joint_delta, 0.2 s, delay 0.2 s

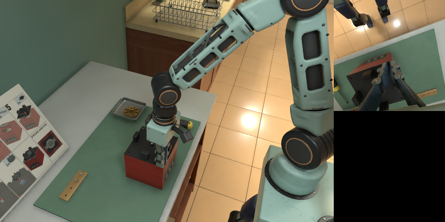R joints 35 22 51 124 -25 44 37, 405 66 162, 0 0 -100, 8 100 0, 7. Torso joints 431. Base. Camera 223 575 855, 24 -70 -67, -93 -36 5

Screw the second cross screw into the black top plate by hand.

R396463374500579482977493 B500500500
